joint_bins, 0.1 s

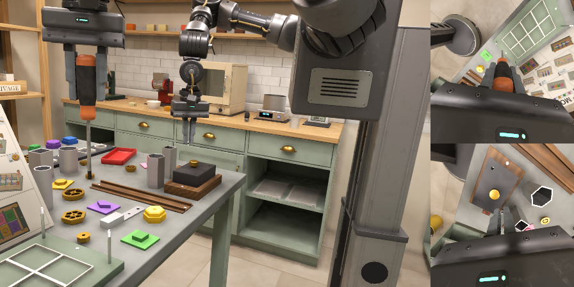R joints 105 7 -122 116 -57 1 -106, 424 -83 151, 0 0 -100, 86 52 0, 8. L joints 134 52 -129 113 -78 23 77, 459 401 329, 0 0 -100, 93 37 0, 29. Torso joints 874. Base. Camera 161 867 388, 18 -95 -24, -98 -20 7

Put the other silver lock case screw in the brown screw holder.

127 141 126 122 126 130 146 12 128 128 128 128 128 128 128 0 128 128 128 128
